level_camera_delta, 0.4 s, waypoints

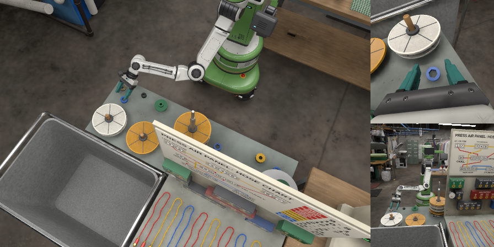R -403 1481 784, -51 62 -60, -76 0 65, 62. Base. Camera 1548, -1 93 37, 100 1 0

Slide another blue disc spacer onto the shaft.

R501534492500474500500 B500500500
